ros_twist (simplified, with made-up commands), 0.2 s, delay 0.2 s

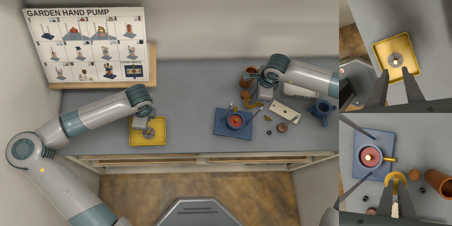R 635 -196 924, 1 -1 -100, 98 -19 1, 11. L 529 253 936, 0 0 -100, 98 -18 0, 32. Base. Camera 208 165 1916, 35 -1 -94, -2 -100 0

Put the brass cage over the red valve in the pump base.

right_twist: {linear: {x: -0.093, y: 0.084, z: 0.002}, angular: {x: 0.00, y: 0.00, z: 0.00}}
right_gripper: {position: 0.000}
left_twist: {linear: {x: 0.001, y: 0.002, z: -0.001}, angular: {x: 0.00, y: 0.00, z: 0.00}}
left_gripper: {position: 0.032}
cmd_vel: {linear: {x: 0.000, y: 0.000}, angular: {z: 0.00}}
